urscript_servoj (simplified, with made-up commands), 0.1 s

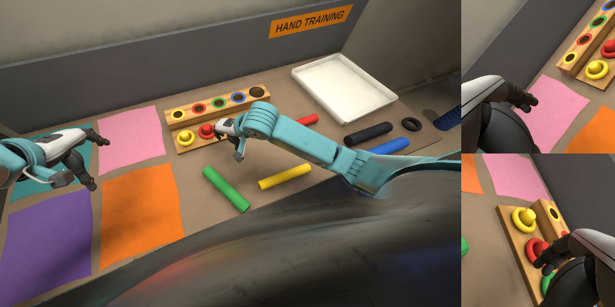R joints 20 32 -38 122 18 -78 20, 416 -143 897, 4 -10 -99, 89 46 -1, 62, tips 15 9 124, 21 86 125, 4 86 125. L joints 38 51 -36 139 42 -91 46, 399 197 1032, 0 0 -100, -97 26 0, 96, tips 15 12 123, 21 -106 124, 4 -106 125. Torso joints 371. Base. Head -22 61. Camera 108 -25 1409, 45 -18 -87, -38 -93 0
right: servoj([0.3436, 0.5519, -0.6718, 2.1371, 0.3107, -1.3681, 0.3457])
right: rq_move(90)
right: set_thumb([0.015, 0.009, 0.124])
right: set_index([0.021, 0.086, 0.125])
right: set_middle([0.004, 0.086, 0.125])
left: servoj([0.6634, 0.8917, -0.6311, 2.4312, 0.7400, -1.5888, 0.7953])
left: rq_move(0)
left: set_thumb([0.015, 0.012, 0.123])
left: set_index([0.021, -0.106, 0.124])
left: set_middle([0.004, -0.106, 0.125])
set_torso([0.371])
set_base([0.000, 0.000, 0.0000])
set_head([-0.3878, 1.0633])

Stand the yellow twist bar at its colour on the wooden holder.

right: servoj([0.2087, 0.6306, -0.6237, 2.2662, 0.2082, -1.4058, 0.4602])
right: set_thumb([0.015, 0.008, 0.124])
right: set_index([0.021, 0.086, 0.126])
right: set_middle([0.004, 0.085, 0.125])
left: servoj([0.6647, 0.8908, -0.6322, 2.4317, 0.7388, -1.5910, 0.7957])
